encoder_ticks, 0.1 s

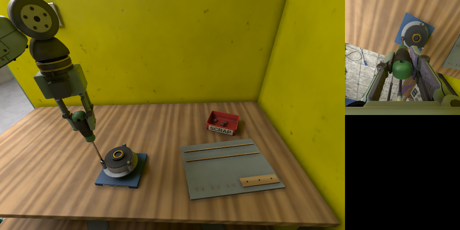R joints -83 111 63 101 63 110 -64, 606 196 247, 0 1 -100, 59 -80 -1, 31. Torso joints 609. Base. Camera 359 -165 511, 75 30 -58, 33 -94 -6
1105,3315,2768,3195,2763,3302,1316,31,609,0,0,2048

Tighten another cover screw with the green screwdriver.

1107,3309,2770,3191,2763,3304,1653,22,607,0,0,2048
